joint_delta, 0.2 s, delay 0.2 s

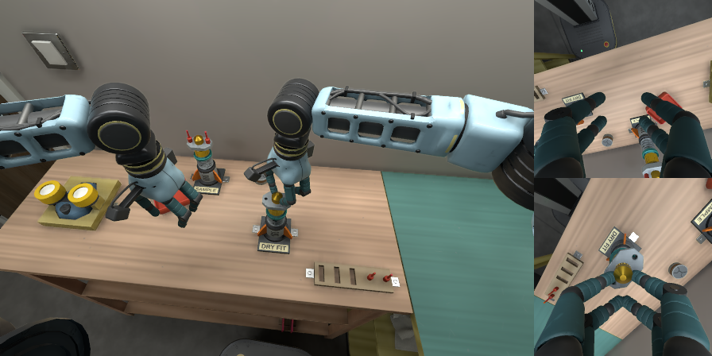R joints 93 13 -98 90 93 -82 36, 443 20 1025, 0 0 -100, 75 66 0, 16, tips 18 -16 130, 19 17 131, -19 4 126, -19 -5 127. L joints 103 72 -102 136 92 -87 -40, 347 231 1056, 0 0 -100, 23 97 0, 46, tips 19 31 131, 19 -31 131, -19 -31 131, -19 31 131. Torso joints 786. Base. Camera 129 12 1478, 60 9 -79, 15 -99 0

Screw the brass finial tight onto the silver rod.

R506503491515503507662484t501527486i499460474m500475483r500525483 L497502498501495503499499i500500500m500500500r500500500 T502 B500500500
